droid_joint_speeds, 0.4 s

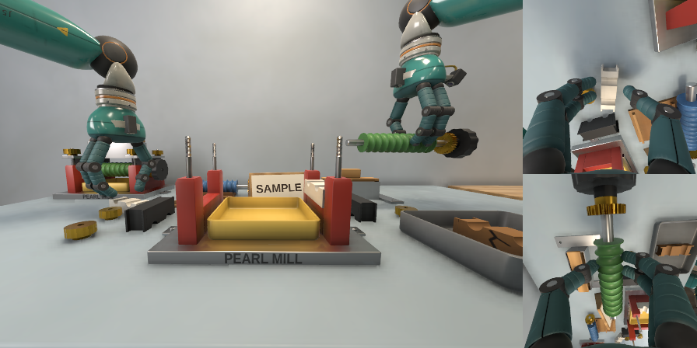R joints 121 78 -74 88 -75 101 39, 547 -296 142, 0 1 -100, -100 -1 0, 31, tips 0 -24 144, 12 24 146, -12 24 146. L joints 124 80 -93 101 -75 82 23, 524 276 48, 1 0 -100, 92 -39 1, 38, tips 0 28 146, 12 -27 146, -12 -27 147. Torso joints 380. Base. Head 1 6. Camera 187 1 107, 99 1 -10, 1 -100 0

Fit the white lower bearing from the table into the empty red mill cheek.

[0.00, 0.00, 0.00, 0.00, 0.00, 0.00, 0.00, 0.87, 0.000, 0.000, 0.000, 0.000, 0.000, 0.000, 0.000, 0.000, 0.000, -0.13, -0.02, -0.03, -0.01, -0.08, -0.12, -0.04, 0.76, 0.000, -0.017, -0.005, 0.000, 0.010, -0.002, 0.000, 0.010, -0.002, 0.000, 0.000, 0.000, 0.000, 0.00, 0.00]
